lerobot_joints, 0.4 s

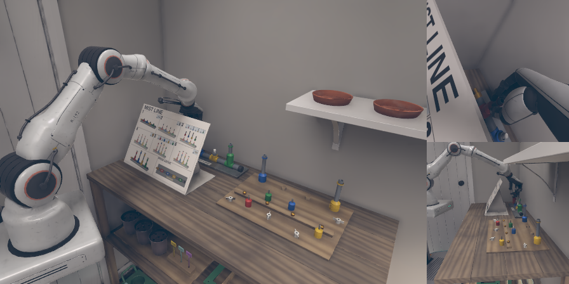R joints -23 41 75 21 39 -59, 722 377 112, 0 0 -100, 63 78 0, 13, tips 21 49 177, 33 83 178, 9 83 178, -14 57 94, -31 56 84. Torso joints 488. Base. Camera 110 -727 639, 52 74 -41, 82 -57 2
{"j1.pos": -23.4, "j2.pos": 40.8, "j3.pos": 75.4, "j4.pos": 20.6, "j5.pos": 39.0, "j6.pos": -58.9, "grip.pos": 9, "thumb_x.pos": 21.2, "thumb_y.pos": 49.4, "thumb_z.pos": 176.7, "index_x.pos": 33.5, "index_y.pos": 83.5, "index_z.pos": 178.2, "middle_x.pos": 9.4, "middle_y.pos": 83.2, "middle_z.pos": 178.1, "ring_x.pos": -14.0, "ring_y.pos": 56.8, "ring_z.pos": 93.9, "little_x.pos": -30.6, "little_y.pos": 55.8, "little_z.pos": 84.1, "t1.pos": 487.7, "forward.pos": 0.0, "left.pos": 0.0, "turn_left.pos": 0.0}

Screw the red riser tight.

{"j1.pos": -23.8, "j2.pos": 40.4, "j3.pos": 76.1, "j4.pos": 19.4, "j5.pos": 37.8, "j6.pos": -55.6, "grip.pos": 0, "thumb_x.pos": 21.6, "thumb_y.pos": 52.2, "thumb_z.pos": 176.5, "index_x.pos": 33.6, "index_y.pos": 76.6, "index_z.pos": 178.3, "middle_x.pos": 9.4, "middle_y.pos": 75.3, "middle_z.pos": 178.2, "ring_x.pos": -14.0, "ring_y.pos": 56.8, "ring_z.pos": 93.8, "little_x.pos": -29.9, "little_y.pos": 55.9, "little_z.pos": 83.7, "t1.pos": 487.7, "forward.pos": -0.1, "left.pos": -0.1, "turn_left.pos": 0.0}
